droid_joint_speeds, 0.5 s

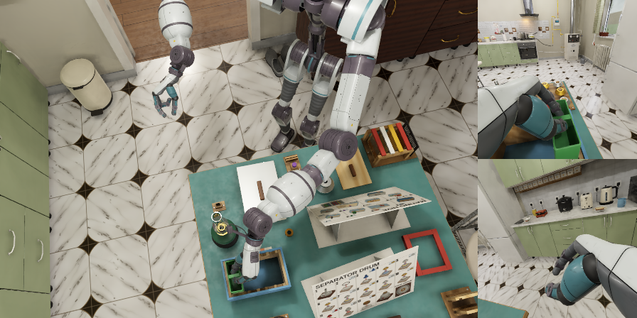R joints 65 85 -80 126 14 -44 138, 612 -384 242, 51 49 -71, 70 -71 1, 4, tips 30 36 153, 30 79 155, 8 43 95. L joints 67 18 -39 52 9 -56 84, 1031 253 189, 43 -27 -86, -64 -76 -9, 0, tips 29 -47 154, 31 -73 155, 7 -43 95. Torso joints 558. Base. Camera 1100 423 1661, -30 -27 -92, -54 84 -7

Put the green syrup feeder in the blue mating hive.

[0.00, 0.00, 0.00, 0.00, 0.00, 0.00, 0.00, 0.97, 0.000, 0.000, 0.000, 0.000, 0.000, 0.000, 0.000, 0.000, 0.000, -0.05, -0.05, -0.05, -0.19, -0.08, 0.21, 0.09, 1.00, 0.000, 0.000, 0.000, 0.000, 0.000, 0.000, 0.000, 0.000, 0.000, 0.000, 0.000, 0.000, 0.000]
